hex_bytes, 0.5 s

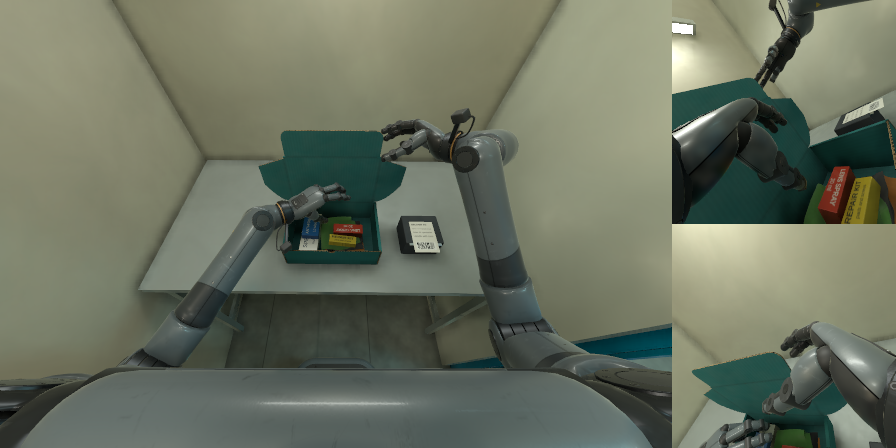R 129 338 486, -87 47 13, 16 1 99, 80, tips 17 -1 124, 28 95 125, 6 95 125, -13 40 66. L -6 509 423, 60 71 37, -60 71 -37, 83, tips 17 3 124, 28 -98 125, 6 -96 125, -13 -41 66. Base. Head 0 54. Camera 678, 0 81 58, 100 0 0

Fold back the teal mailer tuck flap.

8AA7C09478008008002AA8008008008008008008008008008008008006D96CF824ACA7075CE3157FE8387EF7FE7FE7F28007EB8008007FF819800800800800800
